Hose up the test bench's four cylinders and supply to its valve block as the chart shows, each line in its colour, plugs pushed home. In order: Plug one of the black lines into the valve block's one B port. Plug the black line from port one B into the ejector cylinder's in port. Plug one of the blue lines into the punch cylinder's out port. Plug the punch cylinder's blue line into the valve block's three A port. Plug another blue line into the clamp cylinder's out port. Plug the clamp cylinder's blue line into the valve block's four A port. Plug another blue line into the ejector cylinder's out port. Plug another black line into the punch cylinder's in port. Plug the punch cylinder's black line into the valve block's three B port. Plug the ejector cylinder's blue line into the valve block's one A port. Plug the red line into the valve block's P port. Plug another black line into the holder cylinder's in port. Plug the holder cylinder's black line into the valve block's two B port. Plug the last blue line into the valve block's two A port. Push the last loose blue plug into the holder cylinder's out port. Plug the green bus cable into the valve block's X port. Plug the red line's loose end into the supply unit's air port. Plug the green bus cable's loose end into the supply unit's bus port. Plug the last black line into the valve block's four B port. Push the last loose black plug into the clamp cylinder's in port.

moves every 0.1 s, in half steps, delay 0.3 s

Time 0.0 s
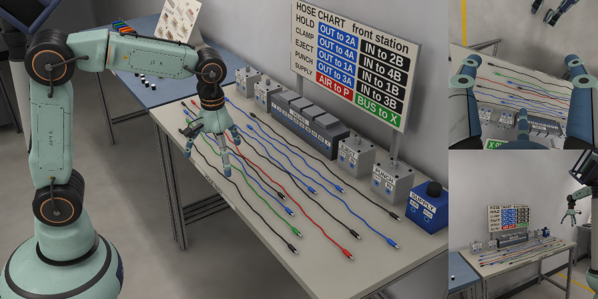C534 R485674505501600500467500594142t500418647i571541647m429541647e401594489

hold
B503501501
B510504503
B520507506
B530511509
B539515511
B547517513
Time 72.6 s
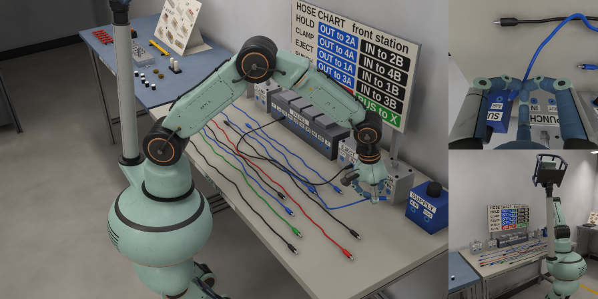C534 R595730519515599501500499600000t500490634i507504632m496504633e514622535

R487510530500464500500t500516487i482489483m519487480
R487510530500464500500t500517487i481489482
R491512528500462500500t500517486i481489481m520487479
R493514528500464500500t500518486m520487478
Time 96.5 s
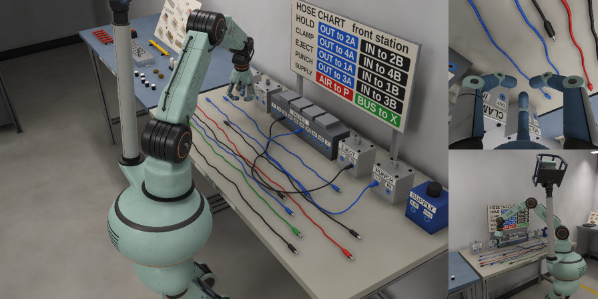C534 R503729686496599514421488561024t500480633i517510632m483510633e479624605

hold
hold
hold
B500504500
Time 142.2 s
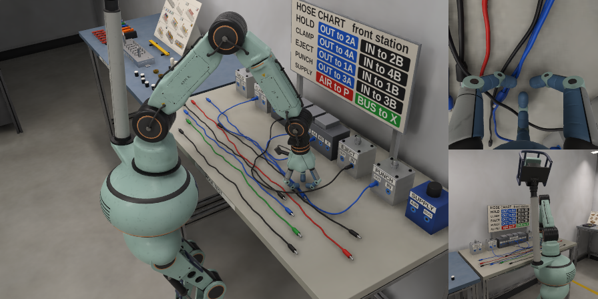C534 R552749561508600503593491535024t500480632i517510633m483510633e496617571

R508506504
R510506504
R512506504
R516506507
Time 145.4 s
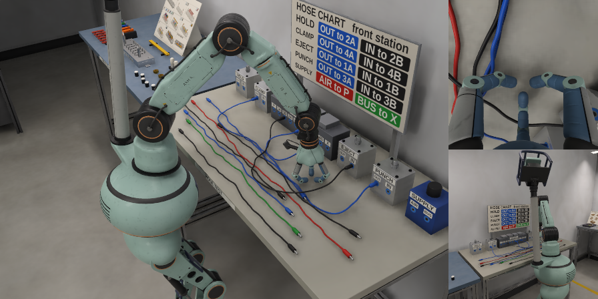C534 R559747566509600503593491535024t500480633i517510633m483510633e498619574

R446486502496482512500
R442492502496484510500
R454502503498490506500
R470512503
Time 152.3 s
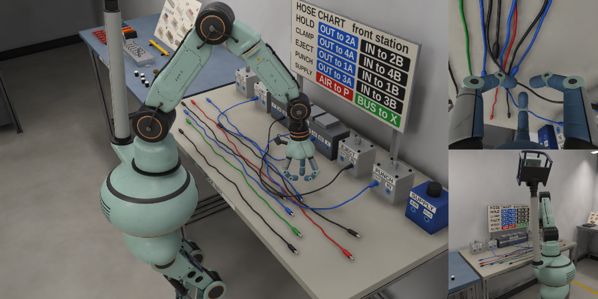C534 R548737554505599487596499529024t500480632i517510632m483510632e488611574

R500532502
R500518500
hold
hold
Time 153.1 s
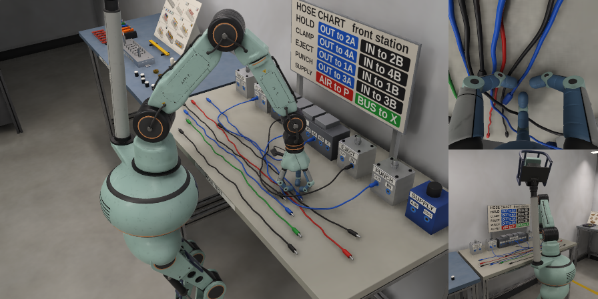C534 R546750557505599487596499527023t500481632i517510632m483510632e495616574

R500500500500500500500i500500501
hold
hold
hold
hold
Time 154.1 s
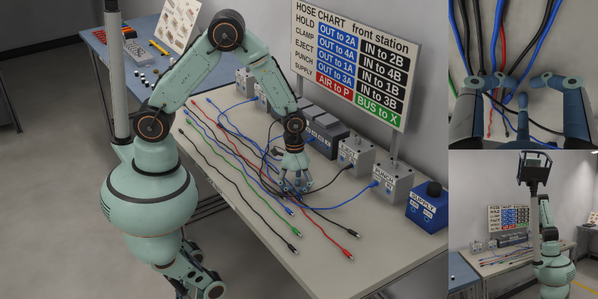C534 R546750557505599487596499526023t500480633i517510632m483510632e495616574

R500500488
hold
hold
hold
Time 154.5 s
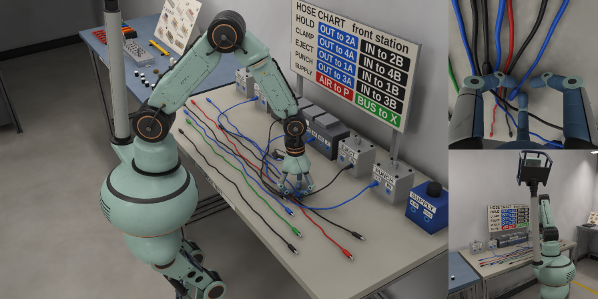C534 R546750552505599487597498525024t500480633i517510633m483510632e495616572

hold
R502502500500498500500t500502500i498499500m502499500
R502506500t500505500i496497500m504498500
Ri496497500m504498500
Rt500505500i496498500m504498500
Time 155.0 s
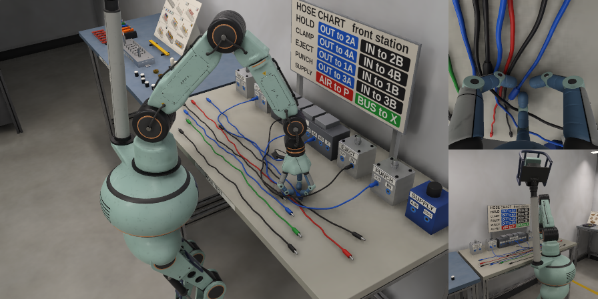C534 R546750552506599487597498525024t500480633i517510633m483510632e495616572

R500504498t500504500i496498500m504498500
Rt500504500i496498500m504498500
R500504500t500504500i496498501m504497500
Rt500499500i496498501m504497500
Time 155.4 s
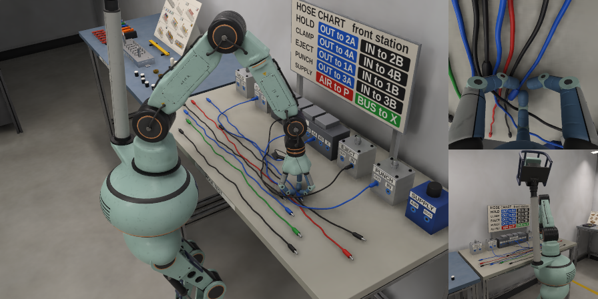C534 R547750552506599487596498526014t500485633i513507632m487508632e495617572

Rt500499500i496497500m504497500
Ri496497500m504497500
Ri496497500m504497500
Ri495497500m505497500
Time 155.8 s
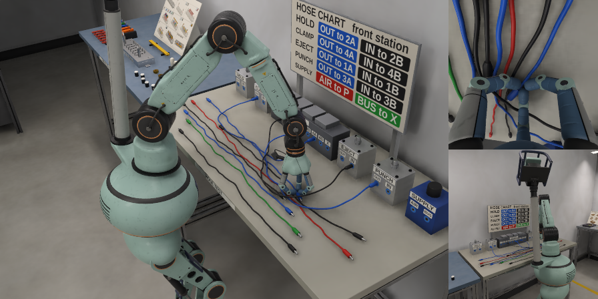C534 R546750552506599487596498526006t500487633i509505633m491506633e495616572

Rm505496499
Ri495497499m506496498
Rt500503499i497499498m504498497
R496506502t500505497i494497495m507496494
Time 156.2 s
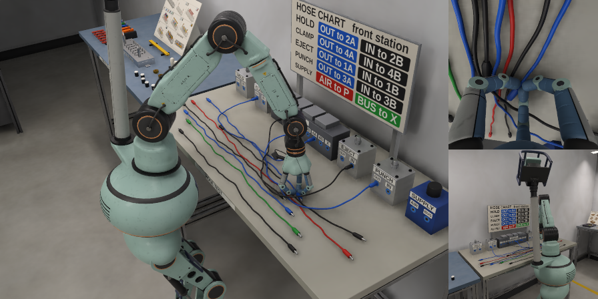C534 R547750552506599487596498526002t500486633i506503633m494504634e495617572

R491502516t500508496i491496493m509495492
R489494530t500507496i491495493m510494492
R493476528
R495460518t500505497i493496495m507496494
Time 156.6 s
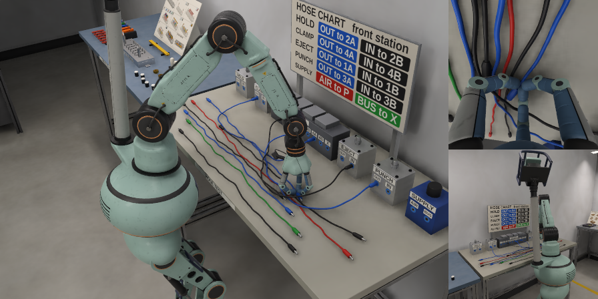C534 R547750553506599487596498526002t500486633i506503633m495503634e495616572

R500456508t500504498i495497497m505497496
R500462502
R500478500
hold
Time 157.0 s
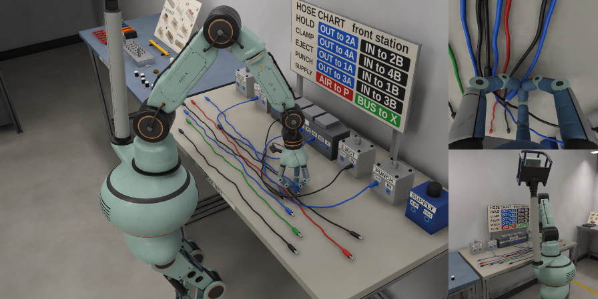C534 R545745558506599487596498526001t500486633i506503633m495503634e491613575

hold
hold
R500500500
R508498498500494500500t500507496i491495493m509495493
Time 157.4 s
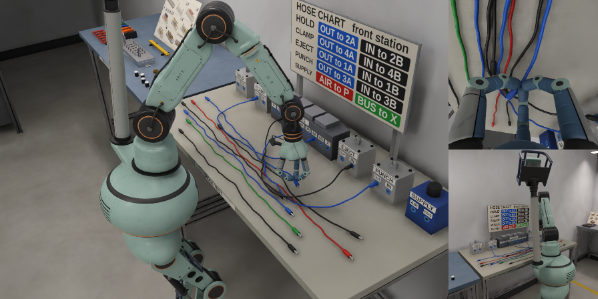C534 R545740558506599487596498526002t500486633i506503634m495503634e488610576

R520492497500486500500t500510493i486493489m514492488
R534488493500478502500t500513491i484491485m517490484
R546484489500470502500
R552482490500466500500
R556482490500464500500i484491486
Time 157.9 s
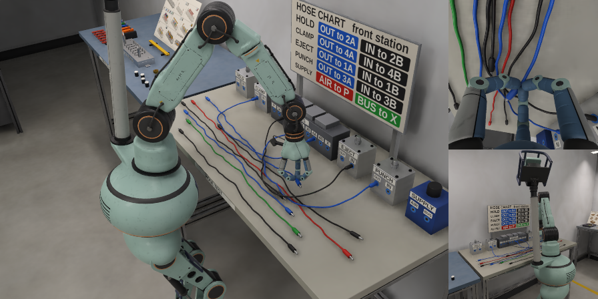C534 R546739558506599487596498529001t500486633i506503634m495503634e488611575

R556482490500464500500
R554482494500466500500
R548484500500464500500
R540488505500464498500
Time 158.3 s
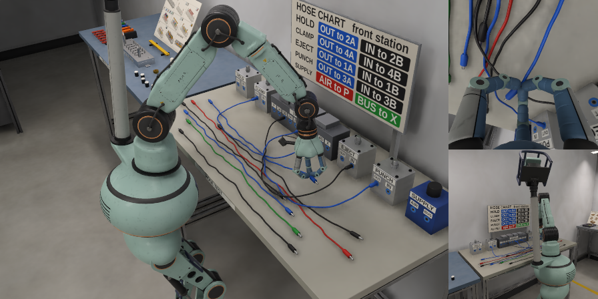C534 R558735556508599489584499554000t500487633i506503633m495502634e492613574

R528494509500466498500
R518496511500464500500
R510498510500464500500
R504500508500464500500
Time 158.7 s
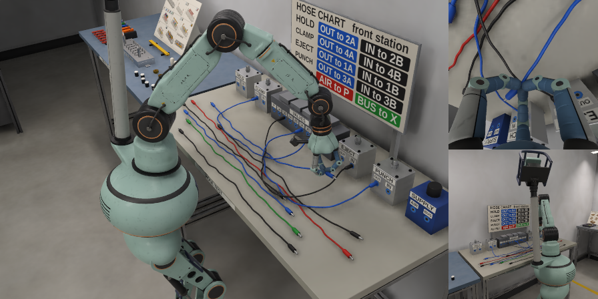C534 R569732555511599491567499575000t500487633i505503633m495502634e495616573

R502500508500464500500
R502500508500466500500
R500502510500466500500
R500502510500464500500
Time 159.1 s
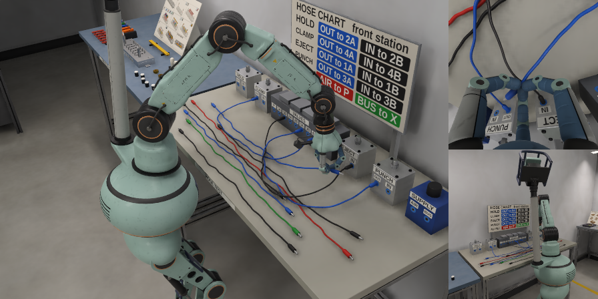C534 R572731558512599494543500590000t500487633i505503633m495502634e496617573

R498502510500464502500
R498504512502466502500
R496504514502464500500
R493504516500464500500
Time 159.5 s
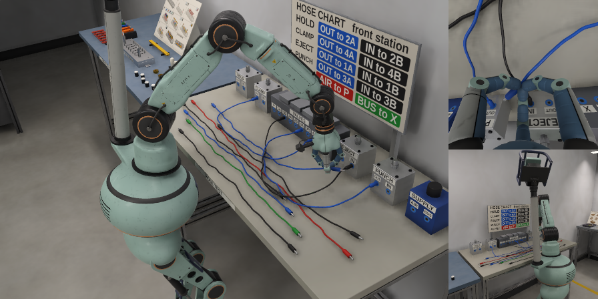C534 R572732560513599498518500598000t500487633i505503633m495502634e496617573

R495504516500466500500
R495506518500464500500
R495506516500464500500
R497506516500464502500
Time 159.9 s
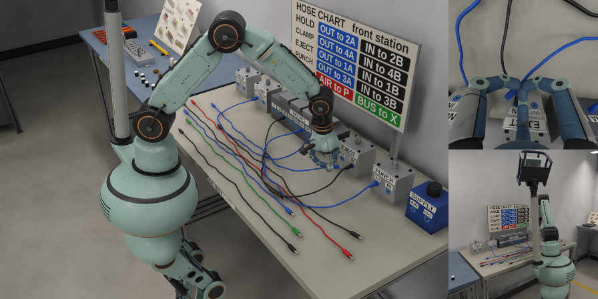C534 R571732563513599501490500600000t500487633i505503633m495502634e496617573

R497506516500464502500
R499506516500464500500
R501508518500470500500
R503512522500478500500
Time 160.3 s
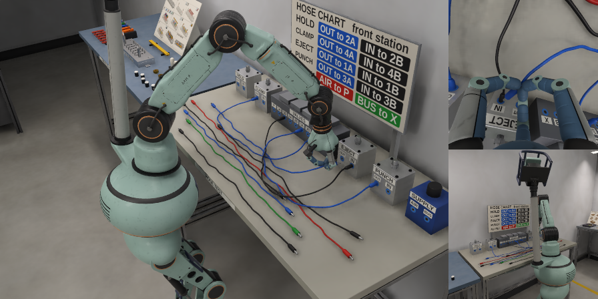C534 R570734567511599505464500593000t500487633i505503633m495502634e496617574

R509518526500488500500
R517522529
R515518523500498500500
R508508512
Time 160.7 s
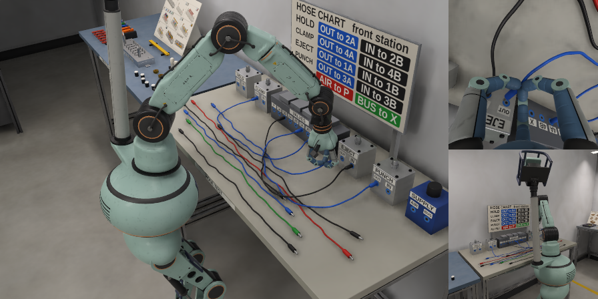C534 R570736571510599507443500582000t500487633i505503633m495502634e498618575

R502500502
hold
hold
hold
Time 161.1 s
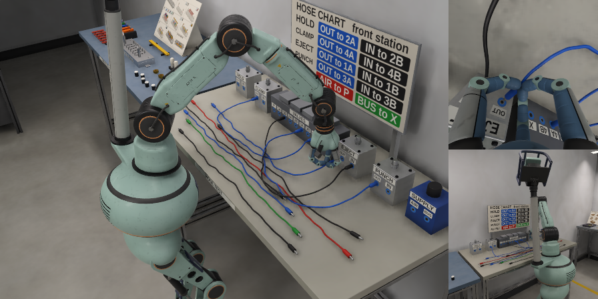C534 R573739576509599507441500581000t500487633i505503633m495502634e501621577

R502500500
R506500502500498500500
R510502504500496498500
R510502504502494498500
R510504504
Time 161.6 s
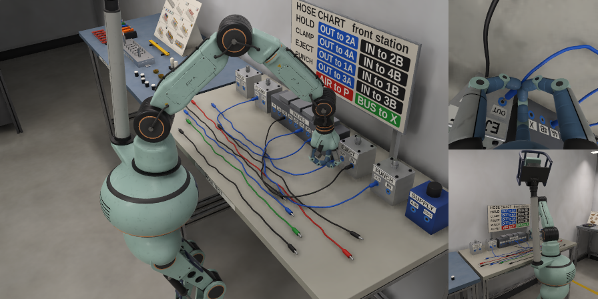C534 R573739576510599507441500581000t500487633i505503633m495502634e501621577

R508506504
R508506506
R508504508
R508502506
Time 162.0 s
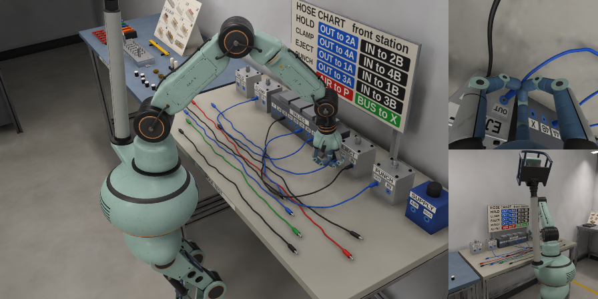C534 R575740577510599508439500579000t500487633i505503633m495502634e502623577

R508500504
R510498504t500514489i481489482m519490481
R512498504t500516488i479488479m522488478
R500500500t500519485i476486474m525487473
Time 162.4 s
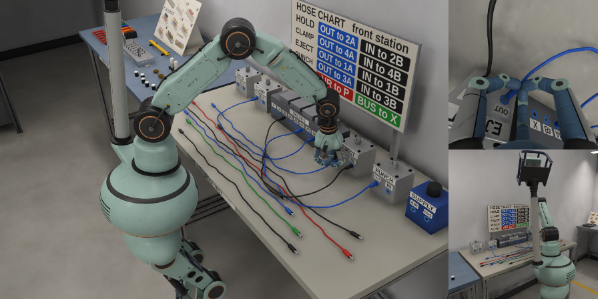C534 R577741578510599508439500579000t500487633i505503633m495502634e503624578

Rt500520483i475485471m526486470
hold
hold
hold
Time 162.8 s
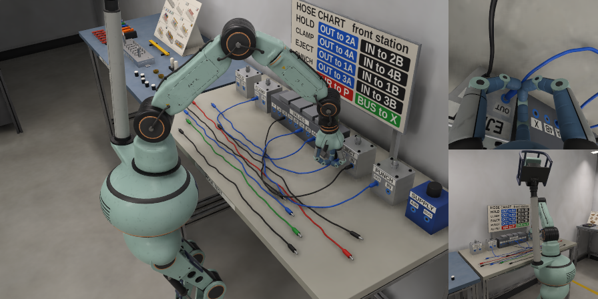C534 R577740578510599508439500579000t500488633i505503633m495502633e503624578

Ri474485471
Rt500519484i475486473m525487472
R502498500504500490500t500516488i479488479m522489478
R506498502511500478500t500512491i483490485m518491484
R508498504515500472500t500512492i484491486m517491485
R512498506515500472500t500514490i481489483m519490482
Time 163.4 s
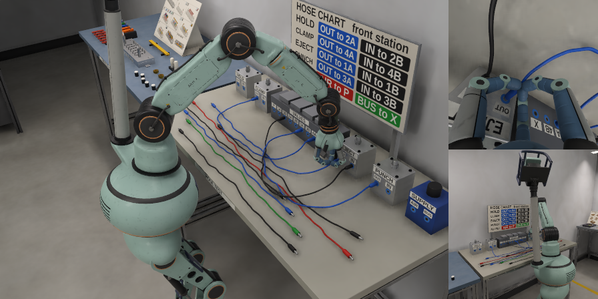C534 R577740578510599508439500579000t500488633i505503633m495502633e503624578

R516500507509500480500t500516487i479488478m522488477
R520500509t500519485i476486475m524487474
R524498511t500520483i474485471m526486470
R528500513t500522481i472484467m528485466
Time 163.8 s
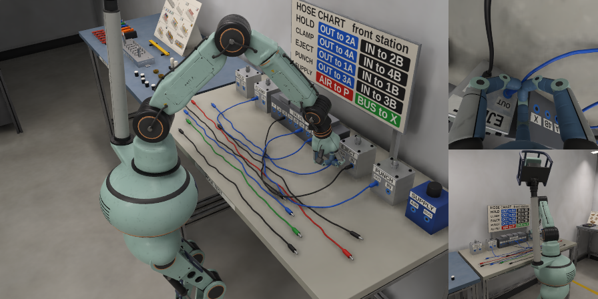C534 R578740579529594518439503579000t500487633i505503633m495502634e500621576

R526498513t500523480i472484465m529484464
R530498515t500522481i472483466
R532498515
R530498515
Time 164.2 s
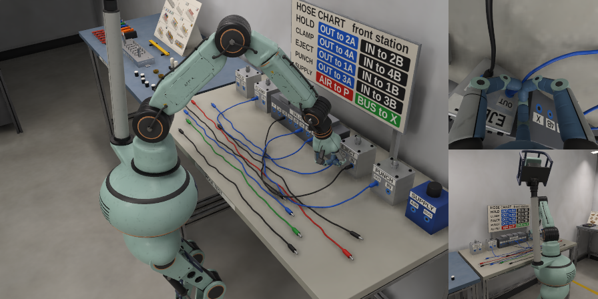C534 R580740579530593519439504579000t500488632i505503633m495502633e500621575

R522498511500498498500
R512498506
R504498502
R498498500
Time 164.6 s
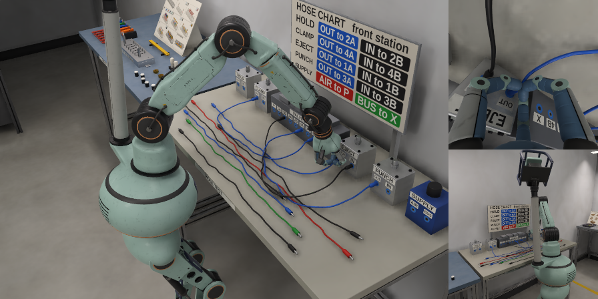C534 R580740579531593519440504580000t500489632i505503632m495503633e501621576

R498498498
hold
hold
R500498500
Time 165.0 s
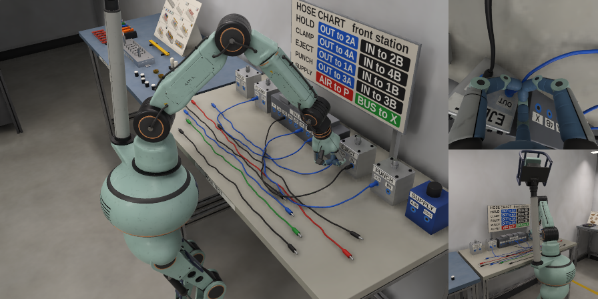C534 R579740579531593519439504579000t500489632i505503633m495502633e500620575

R498498500t500518485i477487474m523487473
Rt500505494i493496490m507496489
R494492498t500494499i509505499m491506498
R486470492t500492500i513507500m487508499
R481452483500502500500t500492501i514507502m488508501
R481456477500514502500t500496501i507504502m493504502
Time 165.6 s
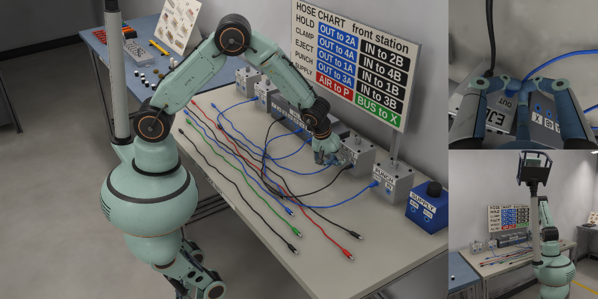C534 R579740579531593519439504579001t500487632i505504632m495503632e499620575

R483472475500526504500m498501501
R487482474498532506500
R489490474498536506500
R489496472498538506500
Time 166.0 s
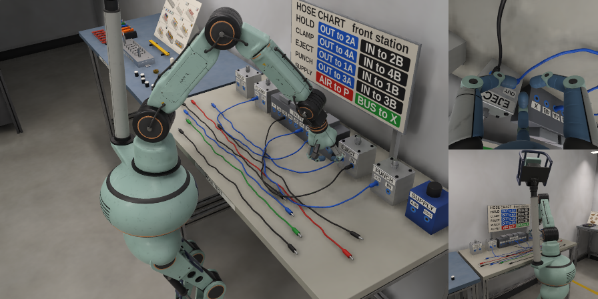C534 R576732576531593518443504582024t500480632i518510632m483510632e493615575

R491498470498536506500
R491498470500536506500
R491498472500536506500
R491498472500538506500
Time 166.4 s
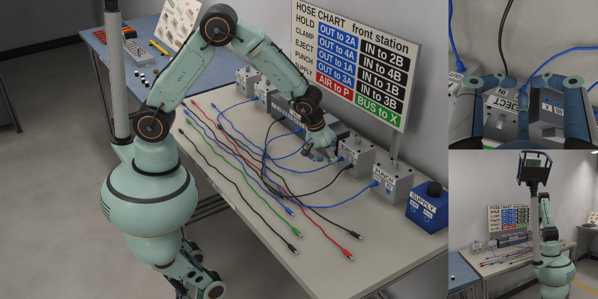C534 R573730568531595507470503595024t500480632i518510633m483510632e490612575

R491498472500538506500
R491498472500536506500
R491498472502536506500
R491498472502538504500
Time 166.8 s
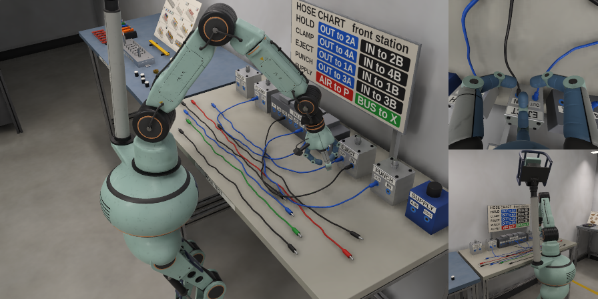C534 R570729562528596499497502600024t500480632i518510633m483510632e489611574

R489500472502538504500
R489500470502536506500
R491500468502536506500
R491500468504536504500
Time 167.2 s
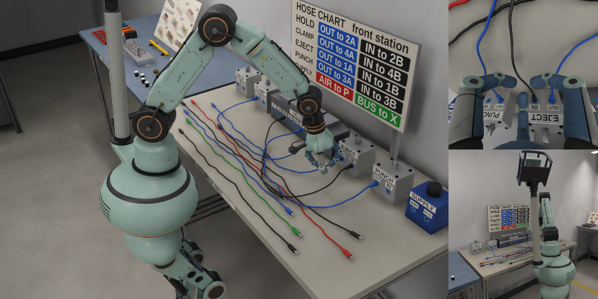C534 R568729555523597493525501597024t500480632i518510633m483510632e489611573

R489500468504536504500
R489498468504536504500
R489498468504536504500
R489500466504538502500
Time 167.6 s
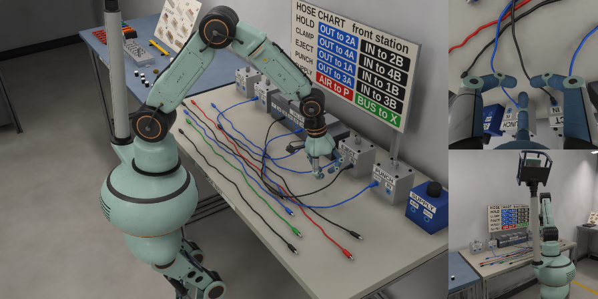C534 R566729549518598491548500588024t500480632i518510633m483510632e490612571

R489502466504536502500
R491502470502530502500
R493500478502524502500
R494500488
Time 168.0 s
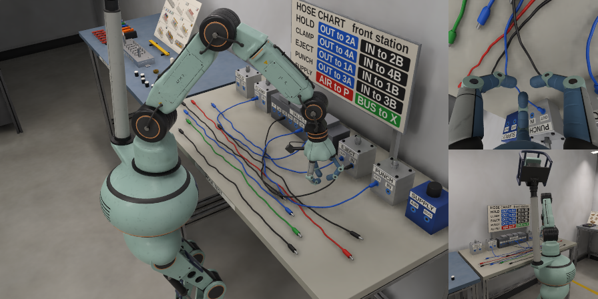C534 R563729540512599490573498568024t500480632i518510633m483510632e491613568

R498500496500504502500
hold
hold
hold
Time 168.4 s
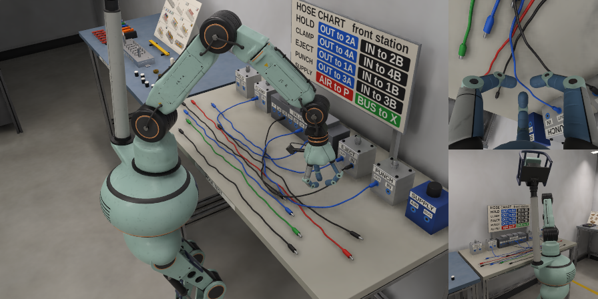C534 R562729536510599490582498557024t500480632i518510633m483510632e491614565

B500497500
B500491500
B499484500
B499478500
B499474500
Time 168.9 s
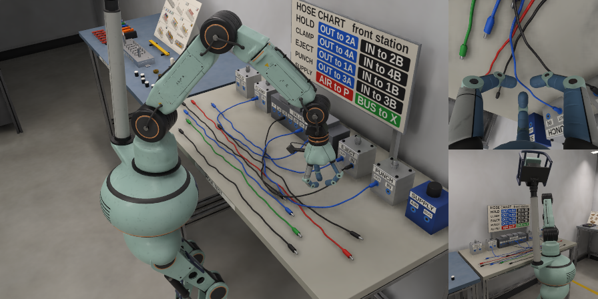C534 R562729536509599489582499557024t500480632i518510633m483510632e492614565

B499471500
B499468501
B499466501
B499466500
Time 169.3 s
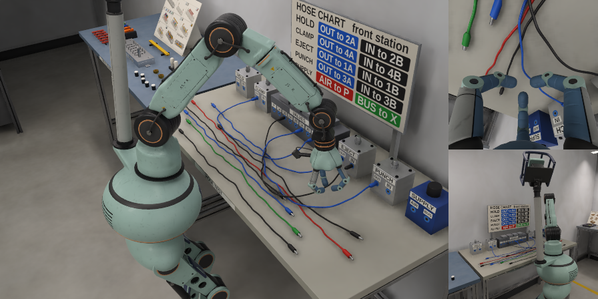C534 R566729528509599489582499557024t500480632i518510633m483510632e496614557

B499467500
B500470500
B500473500
B499477500
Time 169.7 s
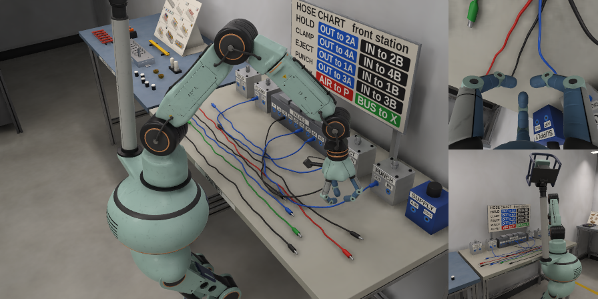C534 R573729515509599489582499557024t500480632i518510633m483510632e502614544

B499482501
B500489501
B500495500
hold
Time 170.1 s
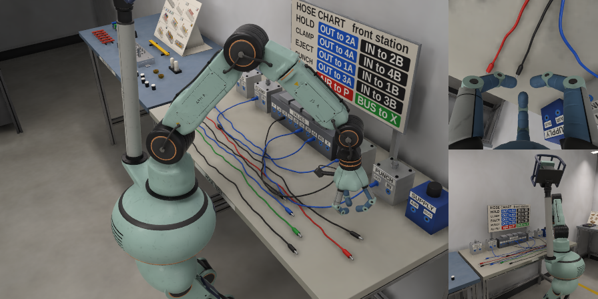C534 R578729505509599489582499557024t500480632i518510633m483510632e508614533

hold
hold
hold
R498522504500494500500
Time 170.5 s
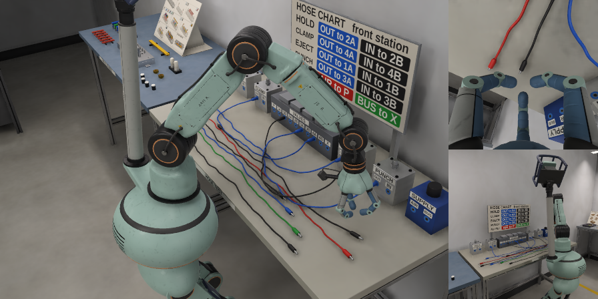C534 R580729502509599489582499557024t500480632i518510633m483510632e509614530

R494546510500488500500
R494560514500484500500
R494562514500484498500
R494554512500488498500
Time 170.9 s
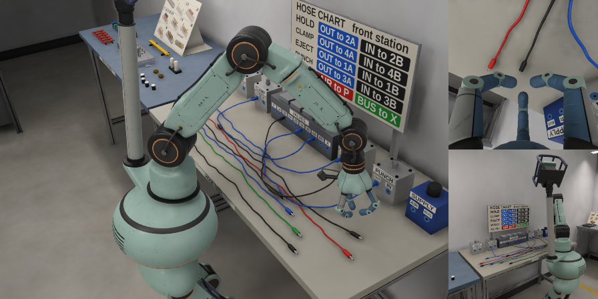C534 R579731502509599490581499558024t500480632i518510633m483510632e510614530

R498540506500494500500
R498536502
R500530500
R500518500
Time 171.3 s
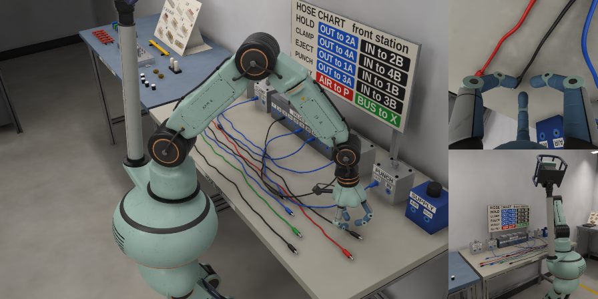C534 R578744505511599491574499567024t500480632i518510633m483510632e515619530

hold
Ri499500500
hold
R500502500
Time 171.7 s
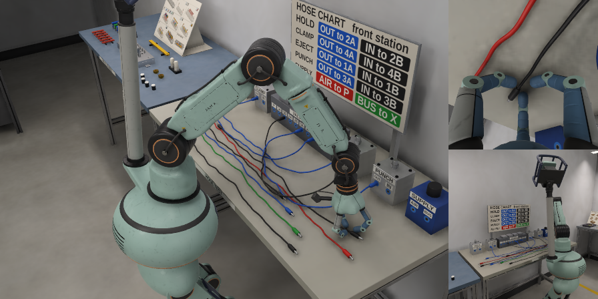C534 R578750505510599491574499568024t500480632i518510632m483510632e518622529

R500504500
R500508500500498498500
R500500500500500500500
Ri501500502
R500500500500500500500
R500500500
